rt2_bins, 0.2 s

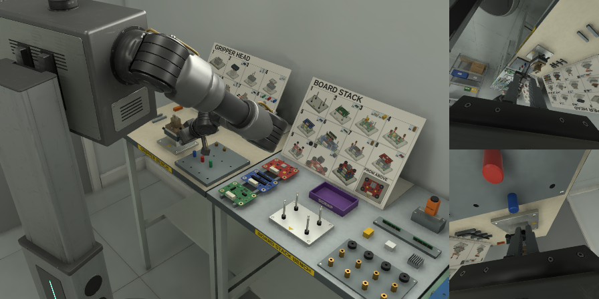R 468 32 910, 18 68 -71, -97 26 0, 8. L 399 304 1106, 6 -71 -70, 100 8 0, 21. Base. Camera -597 -878 1774, 69 47 -54, 56 -83 -1

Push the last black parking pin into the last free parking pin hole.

0 129 132 128 129 128 128 254 128 128 128 128 128 128 207 128 128 128
